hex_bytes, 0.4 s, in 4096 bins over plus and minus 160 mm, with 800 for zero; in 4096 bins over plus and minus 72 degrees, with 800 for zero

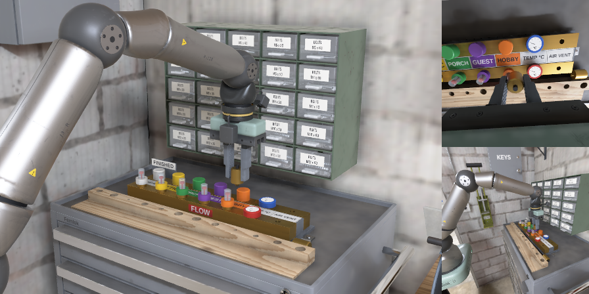R 35 383 1109, 0 100 0, 83 0 -56, 27. Camera 493, 0 28 96, 100 0 0

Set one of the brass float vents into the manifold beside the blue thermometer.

9DABD68FA800800800C97
